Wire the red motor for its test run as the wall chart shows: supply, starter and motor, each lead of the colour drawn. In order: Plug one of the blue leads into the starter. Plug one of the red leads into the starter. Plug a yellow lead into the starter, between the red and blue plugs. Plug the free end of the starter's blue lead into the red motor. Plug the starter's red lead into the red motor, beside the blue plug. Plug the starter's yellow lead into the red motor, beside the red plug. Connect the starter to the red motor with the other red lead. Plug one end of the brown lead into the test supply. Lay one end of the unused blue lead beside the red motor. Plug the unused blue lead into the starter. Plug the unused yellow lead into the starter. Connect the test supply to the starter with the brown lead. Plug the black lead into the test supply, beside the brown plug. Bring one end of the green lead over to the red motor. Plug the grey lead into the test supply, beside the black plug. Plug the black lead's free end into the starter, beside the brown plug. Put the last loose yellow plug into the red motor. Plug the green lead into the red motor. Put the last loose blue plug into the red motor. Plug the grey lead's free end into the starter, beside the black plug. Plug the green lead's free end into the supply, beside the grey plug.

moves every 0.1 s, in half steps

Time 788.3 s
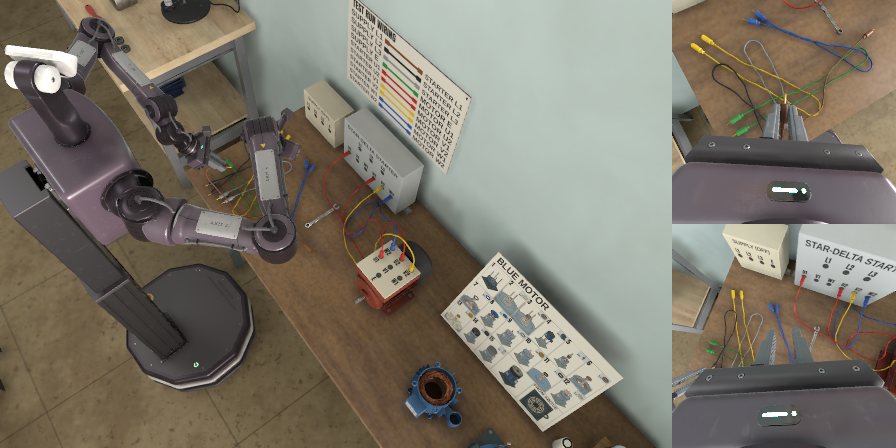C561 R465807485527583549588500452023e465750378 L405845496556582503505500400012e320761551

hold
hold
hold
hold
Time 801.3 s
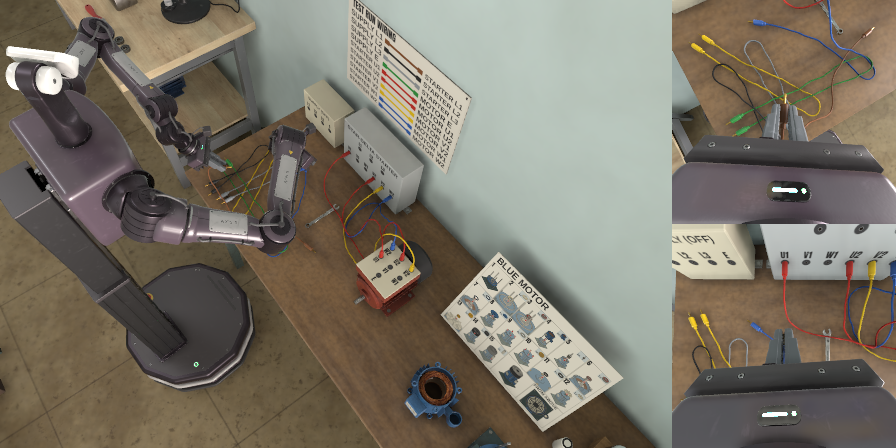C561 R478843500536587533568500426002e459781400 L406845496556583503505500400012e320761551

Re465560502
Re462558503
Re458558505
Re455554509
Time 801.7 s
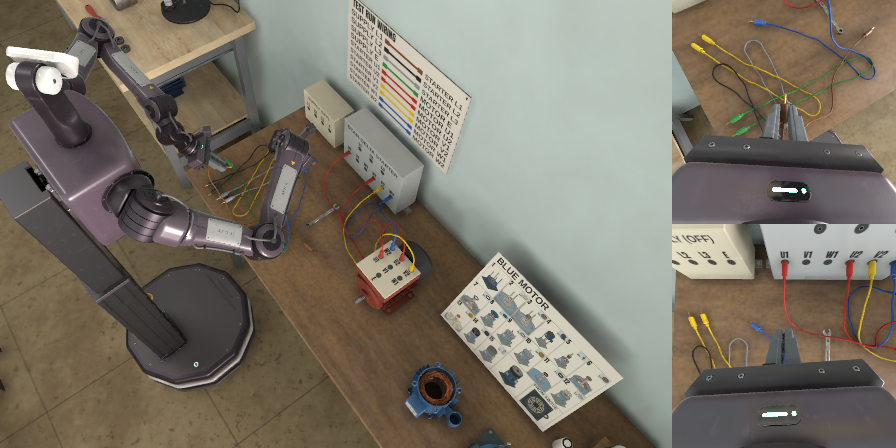C561 R478843500536587533568500426002e450795400 L406845496556583503505500400012e320761551

Re452552510
Re450548511
Re450544511
Re450538511
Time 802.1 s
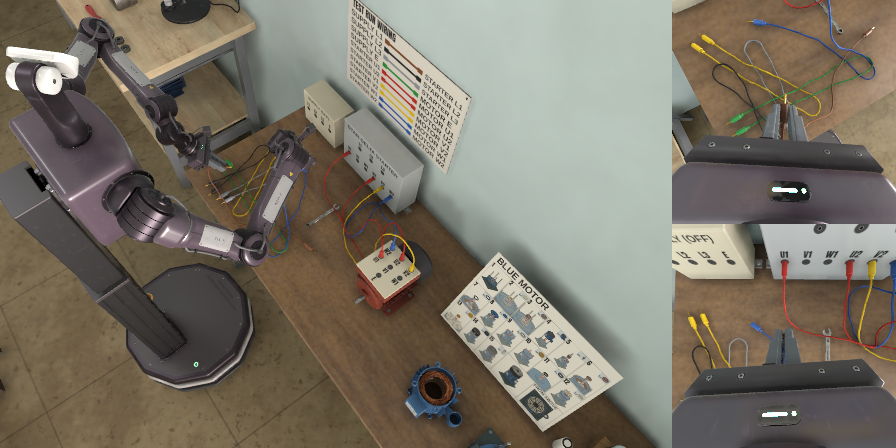C561 R478843500536587533568500426002e439806402 L406845496556583503505500400012e320761551

Re451534509
Re454528507
Re461524506
Re464520504
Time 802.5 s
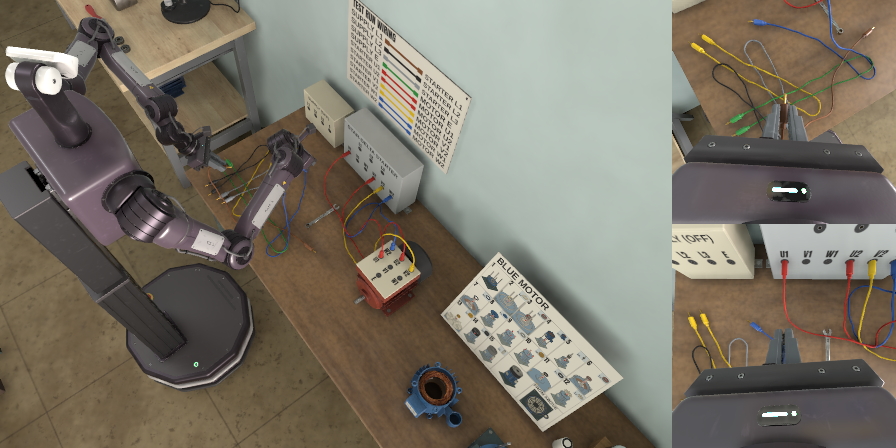C561 R478843500536587533568500426002e427813404 L406845496556583503505500400012e320761551

Re466516503
R499498498e477510503
Re492504502
hold
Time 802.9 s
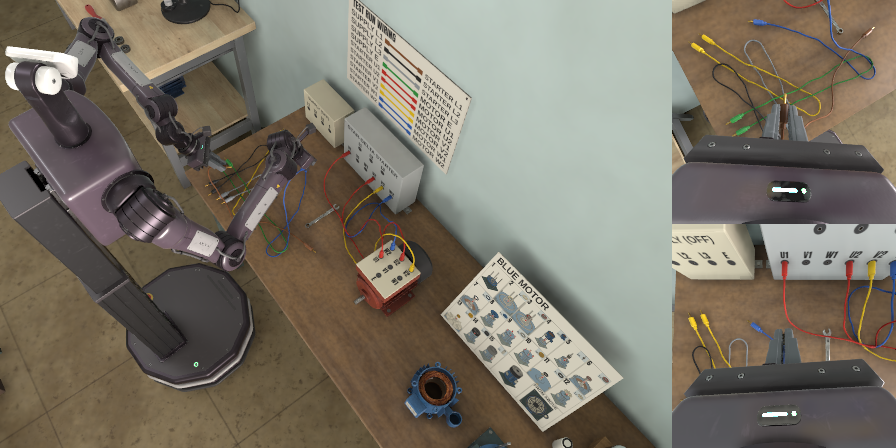C561 R478843500537587533568500426002e421816404 L405845496556583503505500400012e320761551

hold
R497492486500504500500
R493484472500506500500
R487474451500510500500
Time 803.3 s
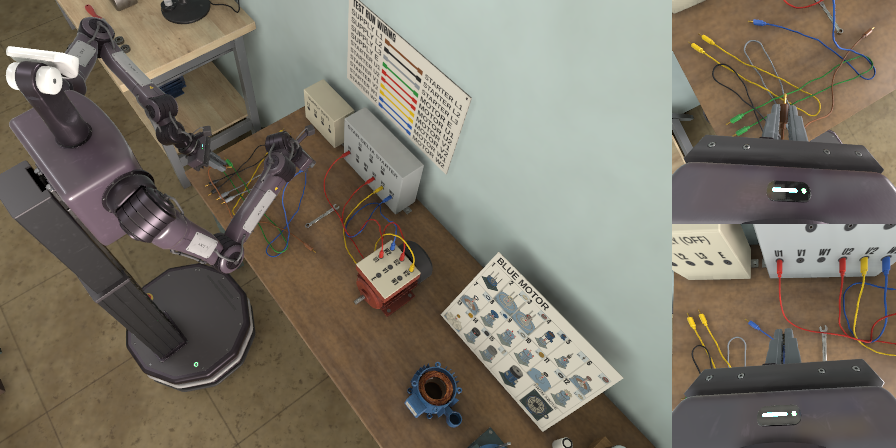C561 R478841496538587532565500424002e420817403 L406845496556583503505500400012e320761551

R484464430500516500500
R479456412500520500500
R478450401499524498500
R478448395499524498500
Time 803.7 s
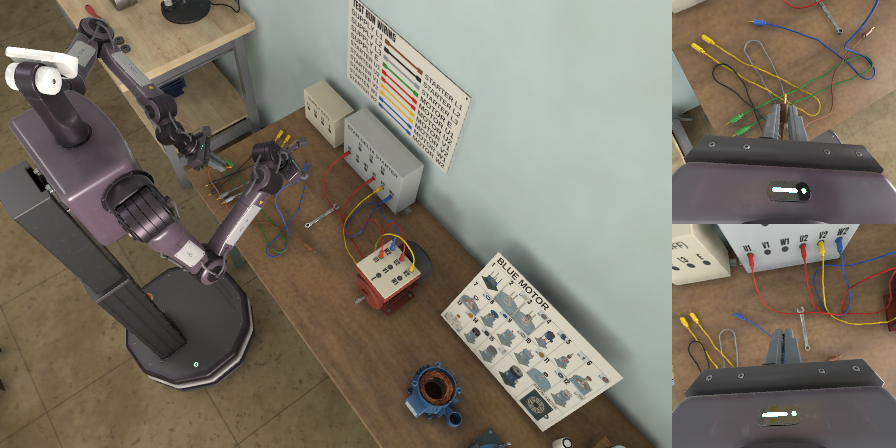C561 R473831476543586526552500415002e408821397 L406845496556583503505500400012e320761551

R477448393500524500500
R478454393502526499500
R486464393501528497500
R498484392499528498500
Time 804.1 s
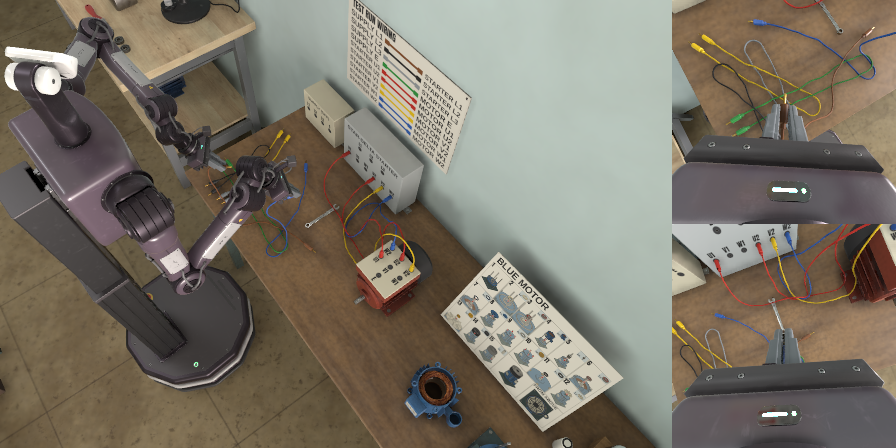C561 R469822452549586518534500406002e394823390 L405845496556583503505500400012e320761551

R509504391498528501500e454496469
R519524393499528503500e456494468
R526538394499528503500e465492459
R530546394499528503500e472492456
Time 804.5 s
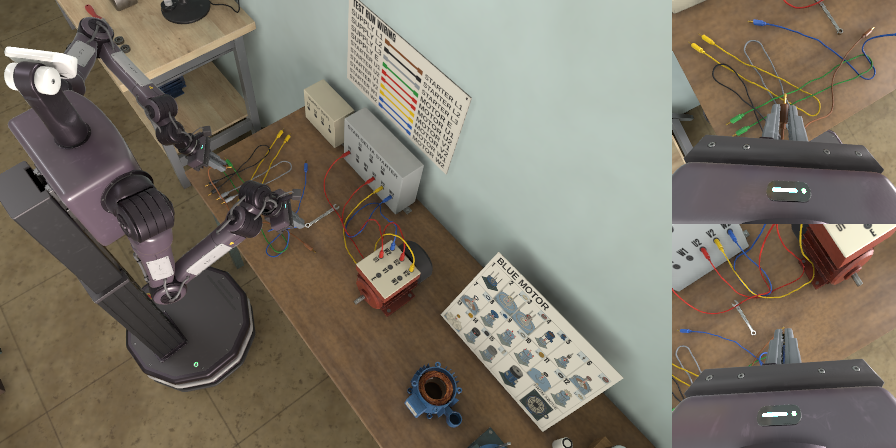C561 R474828429549587507514500401002e383822382 L406845496556583503505500400012e320761551

R531550396500528500500e478490455
R530552403500526500500e488488453
R529552414500524500500e496486451
R527556429500518500500
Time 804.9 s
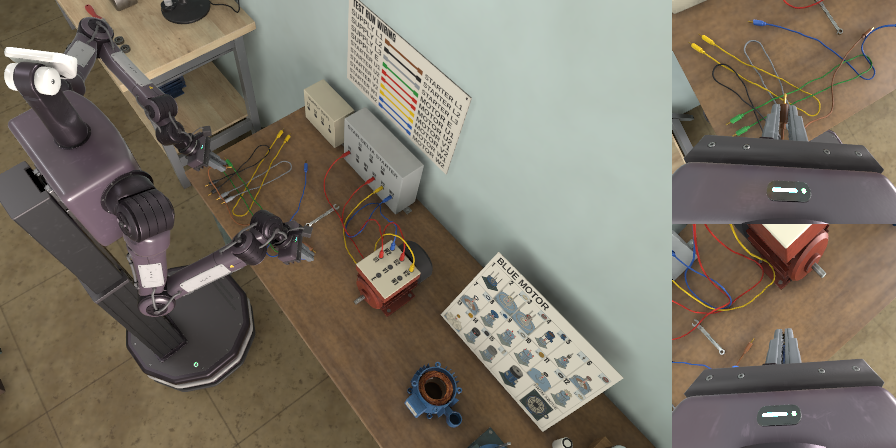C561 R481840409549587498495500400002e379819373 L406845496556583503505500400012e320761551

R526558440500514500500
R524558448500510500500
R522560454500508500500
R522560458500508500500
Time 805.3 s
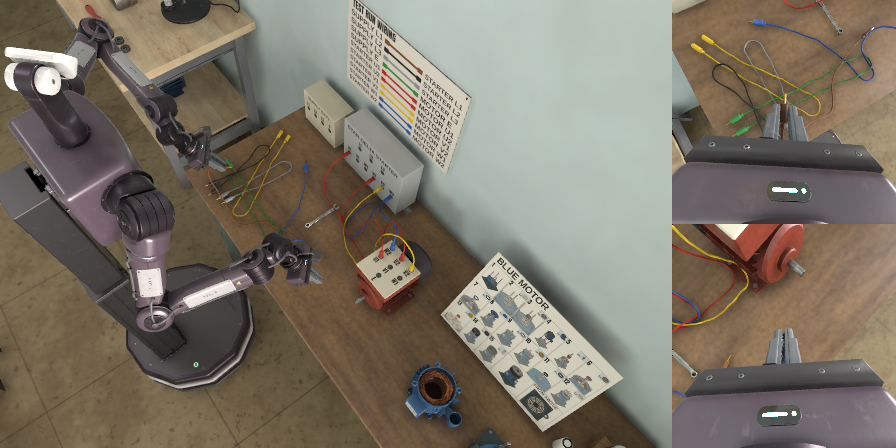C561 R487854397548587494487500401002e381816362 L406845496556583503505500400012e320761551

R522560458500508500500
R522560458500508500500
R521558461500506500500
R517552467500506500500
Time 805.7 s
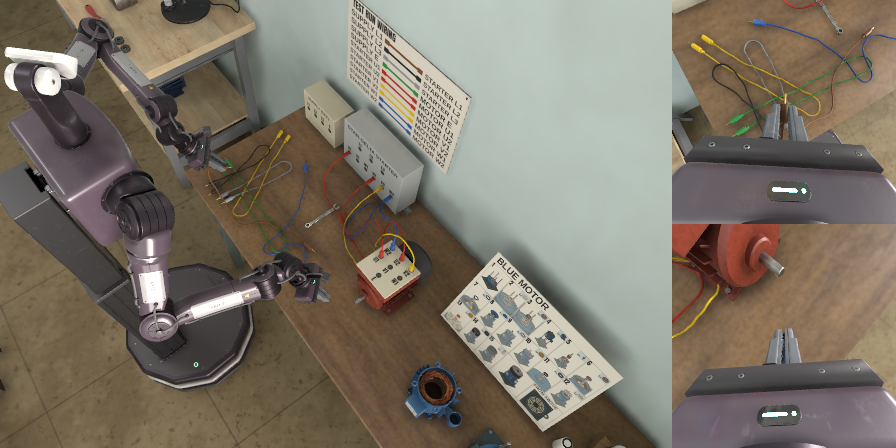C561 R492868389548587491481500402002e385813355 L406845496556583503505500400012e320761551

R512546474
R507540483500502500500
R502534490
R500526496500502500500
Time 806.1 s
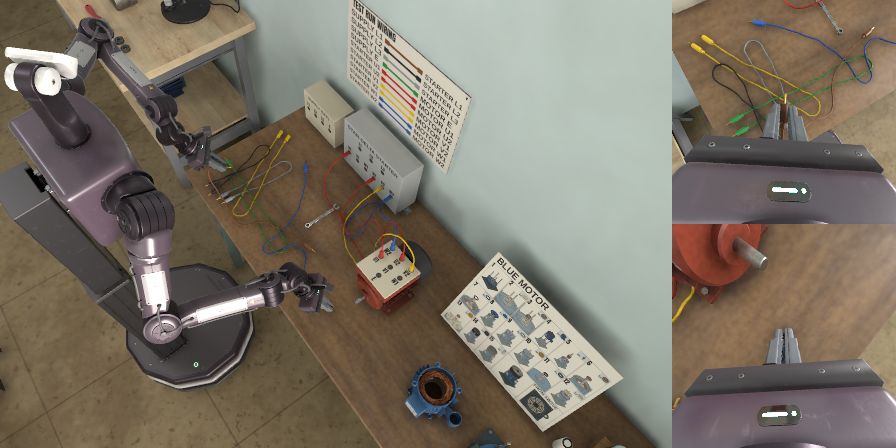C561 R494877385547588490480500402002e388812353 L406845496556583503505500400012e320761551

R497520499
R497514499
R497508499
hold
